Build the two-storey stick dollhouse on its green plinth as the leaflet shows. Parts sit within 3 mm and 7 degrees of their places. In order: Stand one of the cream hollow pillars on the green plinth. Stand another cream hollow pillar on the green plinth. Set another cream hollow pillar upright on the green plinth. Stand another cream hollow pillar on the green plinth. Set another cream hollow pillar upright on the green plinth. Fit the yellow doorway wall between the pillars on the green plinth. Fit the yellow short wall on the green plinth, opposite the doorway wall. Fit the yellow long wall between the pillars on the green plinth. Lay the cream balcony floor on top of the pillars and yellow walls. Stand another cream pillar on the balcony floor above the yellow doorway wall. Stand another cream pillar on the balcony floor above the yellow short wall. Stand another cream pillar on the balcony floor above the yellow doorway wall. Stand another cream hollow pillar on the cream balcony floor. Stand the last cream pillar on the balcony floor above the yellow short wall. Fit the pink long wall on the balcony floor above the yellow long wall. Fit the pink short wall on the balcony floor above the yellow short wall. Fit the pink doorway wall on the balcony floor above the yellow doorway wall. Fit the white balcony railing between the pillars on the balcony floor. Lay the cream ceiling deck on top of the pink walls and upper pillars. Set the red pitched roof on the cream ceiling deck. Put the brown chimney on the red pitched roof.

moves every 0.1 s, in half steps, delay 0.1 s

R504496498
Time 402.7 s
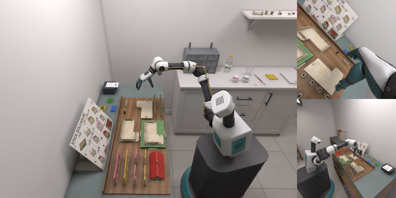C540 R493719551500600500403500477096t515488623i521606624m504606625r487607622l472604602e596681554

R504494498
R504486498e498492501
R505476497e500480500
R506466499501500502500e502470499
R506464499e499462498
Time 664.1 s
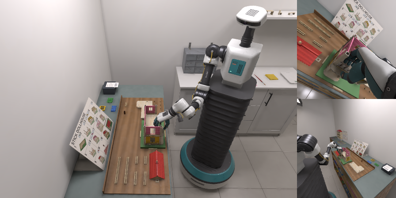C540 R521742465493600499400493497029t515525624i521569625m505569624r488571622l472573609e598721525

R503484501t500499500i500501500
R503468501
R503448501t500499500
R502428499
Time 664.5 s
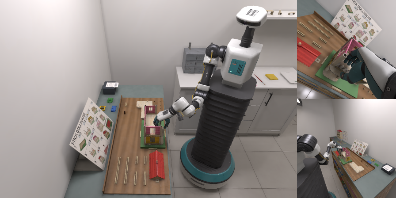C540 R520736465493600499400493497031t515524624i521570625m504570625r488571622l472573609e597720523

R499414503500496500500
R494406505499490498500
R484414512499480498500
R475434516500472500500
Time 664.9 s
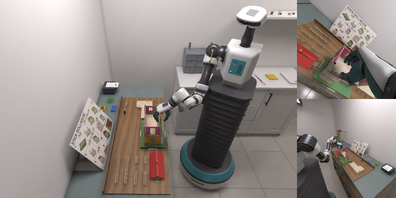C540 R519720466494600498401494492031t515524624i521570625m504570625r488571622l472573609e593717520

R470450521500468500500
R470460521500468500500
R474464521500468500500
R476466520500470500500
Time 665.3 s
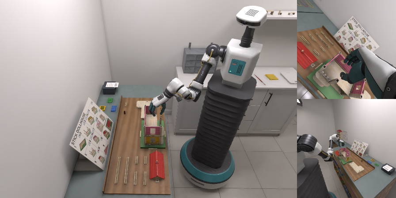C540 R513711470494600497405494469031t515524624i521570625m504570625r488571622l472573609e582715524

R475468518500472500500
R477470517500472500500
R477472517500472500500
R480474518500474500500
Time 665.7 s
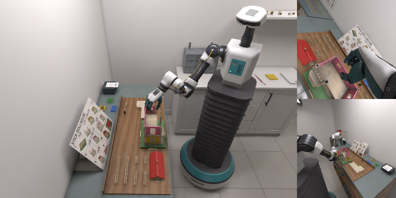C540 R506705474495600496415494448031t515524624i521570625m504570625r488571622l472573609e568711534

R480474518500476500500
R480476518500476500500
R480476518499474498500
R481476520499474498500
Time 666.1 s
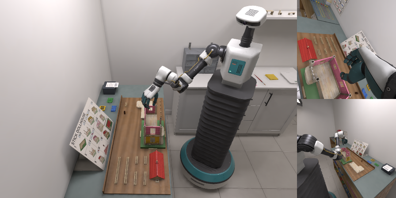C540 R502701477496600496424495435031t515524624i521570625m504570625r488571622l472573609e560707541

R479478521500474500500
R481478520498474501500
R481478520500474500500
R480478523500474500500
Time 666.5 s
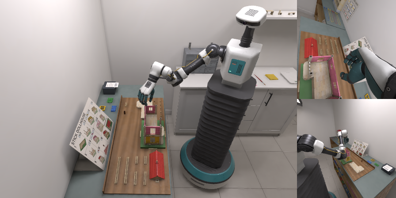C540 R498697482498600495438495422031t515524624i521570625m504570625r488571622l472573609e551700553

R480480523500472500500
R479482525500472500500
R478480528500470500500
R479480530500468500500
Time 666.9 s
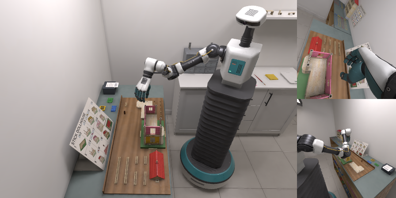C540 R492693487499600496458496409031t515524624i521570625m504570625r488571622l472573609e544690564

R479480530500468500500
R480482529500470500500
R480482529500472500500
R480486529500472500500
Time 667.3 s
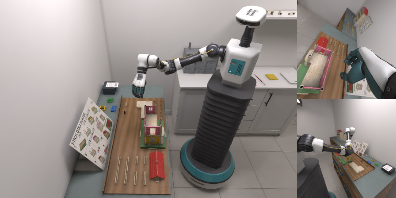C540 R488691493500600496477496403031t515524624i521570625m504570625r488571622l472573609e541684568

R484488523500474500500
R489490519500480500500
R494492511500488500500
hold
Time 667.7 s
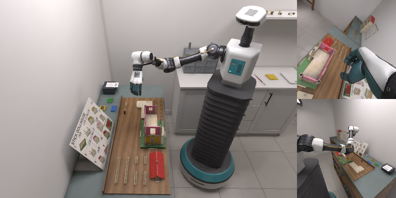C540 R484689498501600496493496400031t515524624i521570625m504570625r488571622l472573609e539679567

hold
hold
B503500500
B510499500
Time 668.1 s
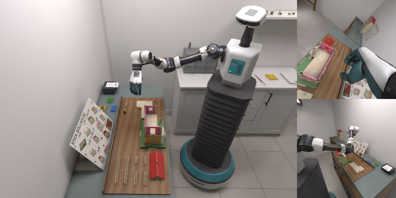C540 R484689498501600496494496400031t515524624i521570625m504570625r488571622l472573609e539678567

B521498500
B532497500
R495502489 B538497500
B540497500
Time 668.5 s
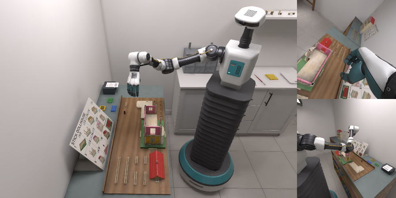C540 R477689489501600495494495400031t515524624i521570625m504570625r488571622l472573609e531679556

B537498500
B531498500
B522499500
B511499500
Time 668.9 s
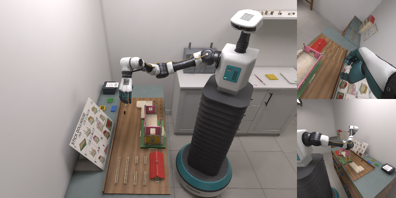C540 R469689477501600496494496400031t515524624i521570625m504570625r488571622l472573609e525678548

hold
hold
hold
hold
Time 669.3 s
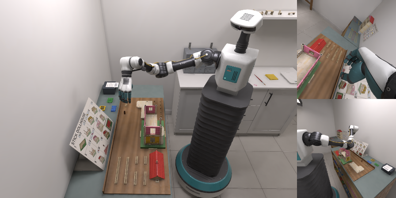C540 R469688478501600495494496400031t515524624i521570625m504570625r488571622l472573609e523678547

hold
hold
hold
hold
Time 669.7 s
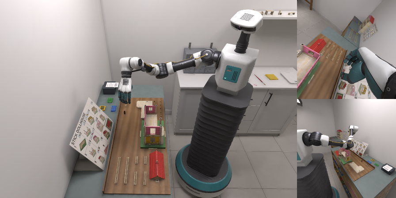C540 R468689476501600496494496400031t515524624i521570625m504570625r488571622l472573609e523678546

hold
R505502511500496500500t500490500i500510500m500510500r500510500l500509500
R505508520500490500500t500478500i500522500m500520501r500519500l500521498
R504518531500484500500t500471500i500531500m500529501r500529500l499526494
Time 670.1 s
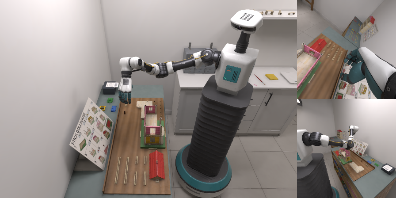C540 R469689478501600496496496400043t515518624i521576625m504576625r488577622l472580610e523678546

R504524542500478500500t500475499i500524499m500526500r500525500l500519493
R505530553500474500500t500485498
R505532557501470502500i500503499r500506499l500505497
R508534558501470502500
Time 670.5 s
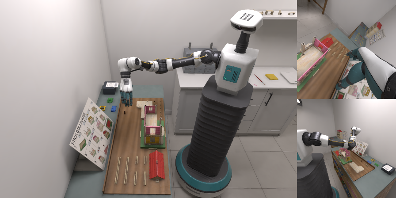C540 R469696489501600496516496401096t515489623i521605625m504606626r488606622l472603603e523674558

R508536556500470500500
R508536556500472500500
R508536554502472499500
R508538556503472501500
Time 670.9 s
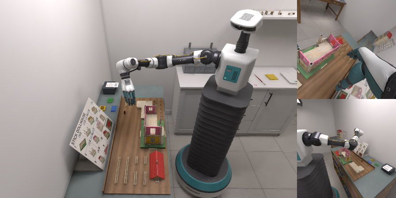C540 R470705500502600497536496407096t515488623i521605624m504606625r488607621l472602603e524670564

R511540552501472502500
R512540554501472502500
R512540554502472499500
R515542555502470499500
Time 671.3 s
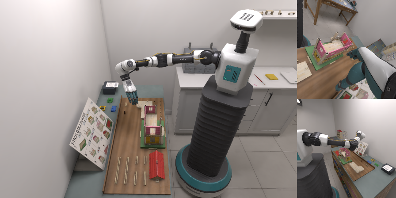C540 R472713510501600498552497415096t515488623i521605624m504606625r488607621l472602603e525669567

R516544552500470500500
R518546553501470502500
R520548552501470502500
R525550553503468501500
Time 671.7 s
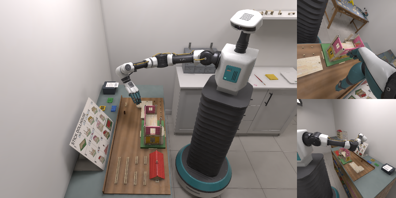C540 R475724523502600498572498430096t515488623i521605624m504606625r488607621l472602603e526670570

R526552552502468499500
R530554550500466500500
R533556551501466502500
R537560551501464502500
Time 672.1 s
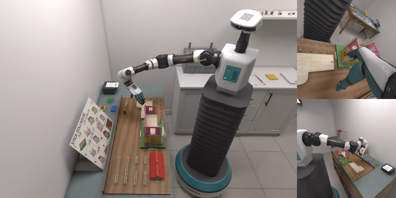C540 R479735532502600499585498447096t515488623i521605624m504606625r488607621l472602603e528673571

R538560548501464502500
R543564548500462500500
R542564547500462500500
R544566546501462502500
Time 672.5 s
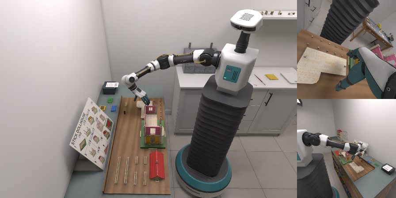C540 R488751544502600499597498475096t515488623i521605624m504606625r488607621l472602603e531677576

R544564541501464502500
R539556535501468502500
R532546527500474500500
R521534517502484499500
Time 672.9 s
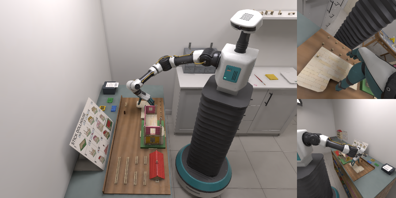C540 R495763551501600499600499497096t515488623i521605624m504606625r488607621l472602603e534681578

R511520504
hold
R502498499
hold
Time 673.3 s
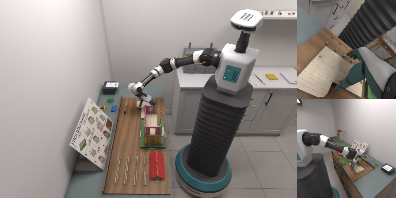C540 R496767553501600500600499501096t515488623i521605624m504606625r488607621l472602603e537686578

hold
R504496498
hold
R522496496
R557498493499502498500
R583498490499502494500
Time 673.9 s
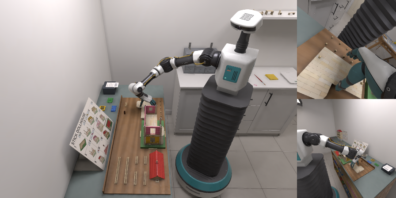C540 R499767552501600500600499501096t515488623i521605624m504606625r488607621l472602603e537684579

R594498489500504491500
R596496488500504491500
R596496488500502491500
R573504490498502492500i500501500
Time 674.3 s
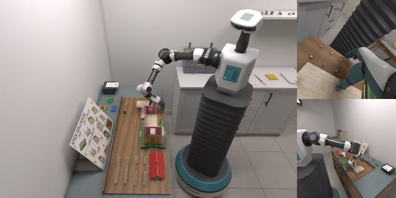C540 R519768550507600500600493499096t515488623i521605624m504606625r488607621l472602603e534669585

R537518494
R512524497
R504520498
R499512498
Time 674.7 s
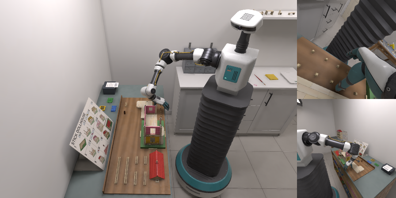C540 R526772549509600499600491498096t515488623i521606624m504606625r488607621l472602603e536671587

R497504499
R493498499
R488496497
R483496497
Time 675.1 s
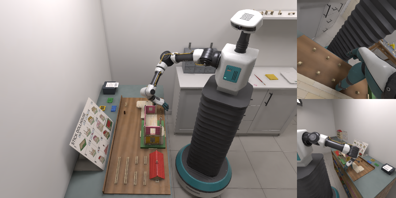C540 R524773549509600499600491498096t515488623i521606624m504606625r488607621l472602603e539677588

R482496500
R487494500
R497488499
R504478498
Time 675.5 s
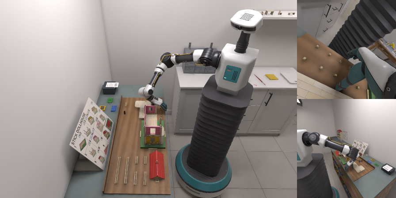C540 R521773549509600499600491498096t515488623i521606624m504606625r488607621l472602603e539679587

R506466499
R487468500501500502500
R451478503501498506500
R421490506501498506500
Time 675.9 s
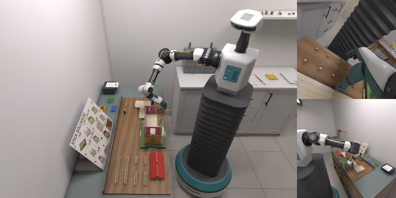C540 R519768549508600500600492498096t515488623i521606624m504606625r488607621l472602603e535669586

R411494509502498508500
R411494509500498509500
R414494509501498511500
R434494505
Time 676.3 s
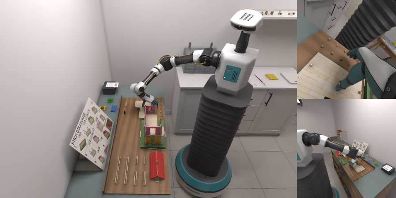C540 R500767552503600499600497500096t515488623i521606624m504606625r488607621l472602603e537681581

hold
R495496498
R503496501
hold
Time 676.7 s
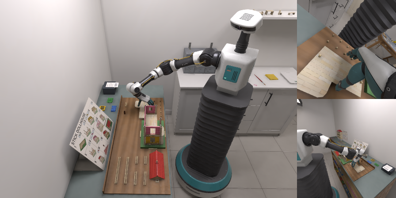C540 R493767552501600500600499500096t515488623i521606624m504606625r488607621l472602603e536688574

hold
hold
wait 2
R500510500
R498526501
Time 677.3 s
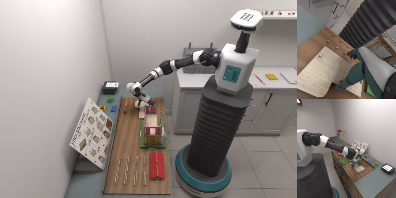C540 R493767552500600500600500500096t515488623i521606624m504606625r488607621l472602603e536688575

R502534499
R504530498
R504520500
R504512500
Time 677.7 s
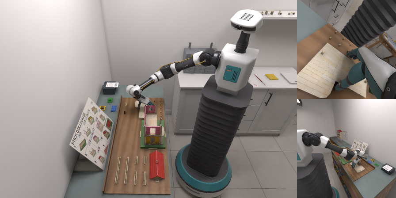C540 R492774552501600500600499500096t515488623i521606624m504606625r488607621l472602603e538695568

hold
R504498498
hold
hold
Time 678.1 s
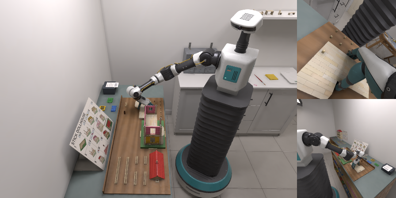C540 R493775552501600500600499500096t515488623i521606624m504606625r488607621l472602603e538696567

hold
Rt500509501i500491501m500495500r500495500l500495503
hold
R502498499t500507500i500493500m500495500r500495500l500495502
Rt500501501i500500501m500494501r500495500l500495502
Rr500495500l500495502
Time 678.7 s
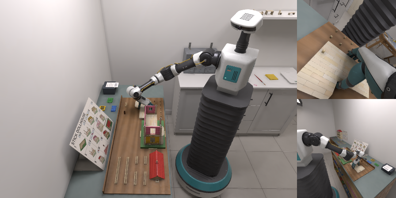C540 R493775552501600500600499500094t515494624i521600624m504605625r488601621l473596607e538696566

Rm500494501r500499500l500494501
Rl500495500
R502498499t500502500i500499500m500494500l499498500
Rl499501499
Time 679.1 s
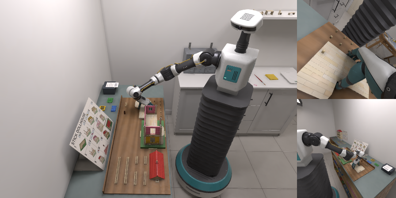C540 R493775552501600500600499500096t515491624i521602625m504603625r488600621l474583611e538696566

Rt500505501i500498500m501499500r500499500l499514495
Rt500513503i500493502m501498501r500498501
Rt500521503i499489502m500496501r500496501
Rt500522503i499488503m500494501
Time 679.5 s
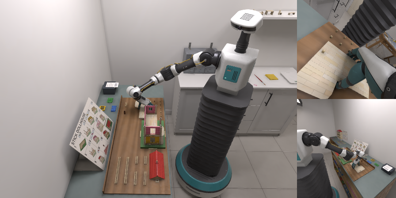C540 R493775552501600500600499500093t515493624i521601625m504602625r488600621l473591608e538696566

Rt500521502i500487502m500493501l499504499
hold
Ri500486502
hold
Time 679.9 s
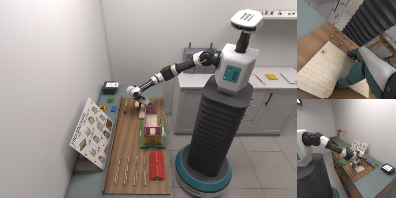C540 R493775553501600500600499500091t515495625i521601625m504601625r487600622l473596607e538696566

R502496499
R502492499
R502484499
R504476498
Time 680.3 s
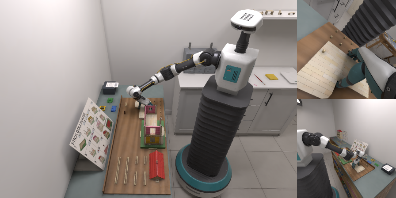C540 R492775552501600500600499500091t515495625i521600625m504600625r487600622l472596606e538696567

R504468500
R504464500
R504466498
hold
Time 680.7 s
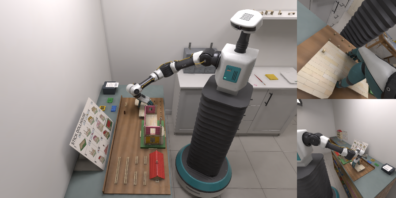C540 R492769553500600500600500500091t515495625i521600625m504600625r487600622l472596606e537691572

hold
hold
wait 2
R504494498
R503494496
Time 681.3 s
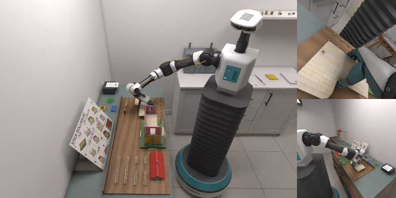C540 R493768552500600500600500500091t515495625i521600625m504600625r487600622l472596606e537690573

hold
hold
hold
R500484500501504502500
R496472497501508502500
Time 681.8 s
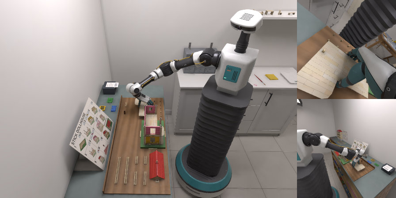C540 R492768552500600500600500500091t515495625i521600625m504600625r487600622l472596606e536689573

R489458492500516500500
R481450487499526498500
R472444482498534501500
R470442479498536501500
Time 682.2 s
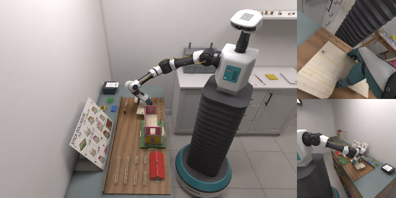C540 R489760550500600500599500485091t515495625i521600625m504600625r487600622l472596606e533682574

R470442479500538500500
R470444479500540500500
R469448477500538500500
R468446475501538502500
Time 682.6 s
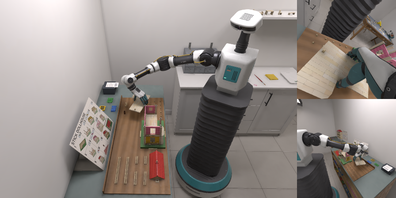C540 R482750547500600500592500462091t515495625i521600625m504600625r487600622l472596606e530677574

R469450472498538501500
R469450472498540501500
R471452472500540500500
R472452469501538502500t499521502m500495500r501496500
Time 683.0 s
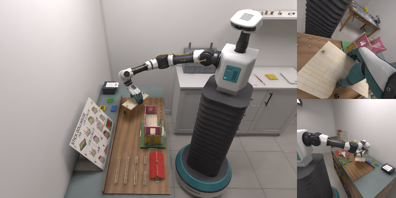C540 R475740541500600499578499438091t515495625i521600625m504600625r487600622l472596606e528673572

R471454467501538502500
R471456463499538503500
R472458460498538501500
R472458458498538501500
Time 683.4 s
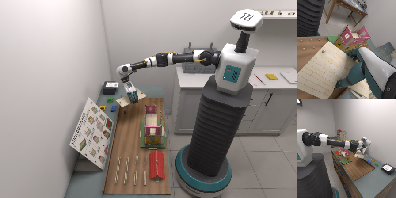C540 R467732534499600500558500418091t515495625i521600625m504600625r488599621l472596606e527669572

R472462458500538500500
R473464457501538502500
R475466456499536503500
R477468456499536503500
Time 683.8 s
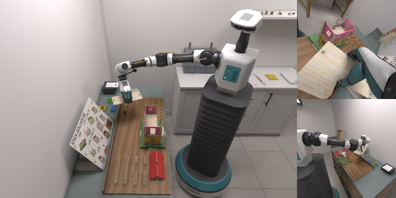C540 R460724526499600500533500406091t515495625i521600625m504600625r488599621l472596606e526669570

R476470454498534501500
R476470454500534500500
R477470451500534500500
R478472453501534502500
